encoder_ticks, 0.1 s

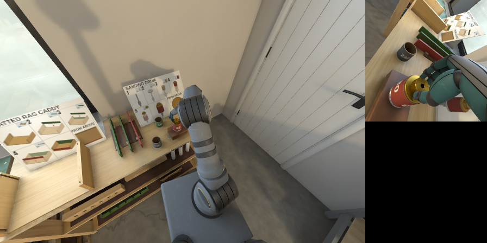R joints -12 38 -32 91 -122 -75 55, 499 12 141, 0 0 -100, 12 99 0, 23, tips 12 20 104, 19 57 105, 3 55 105. Torso joints 538. Base. Camera 13 134 726, 61 -20 -77, -32 -95 0
1914,2479,1685,3080,665,1191,2678,23,12,20,104,19,57,105,3,55,105,538,0,0,2048

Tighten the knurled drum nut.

1905,2463,1678,3108,680,1222,2701,8,17,57,88,17,36,98,4,38,97,538,0,0,2048
